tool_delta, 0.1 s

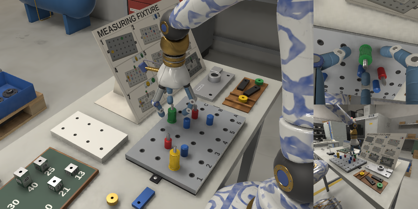R 41 525 690, 0 100 0, 80 0 60, 58, tips 0 -37 146, 32 18 146, -32 19 146. Base. Camera 593, 0 60 80, 100 1 0

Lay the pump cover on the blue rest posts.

R503510473500500499501t500500500i500500500m500500500 B500500500
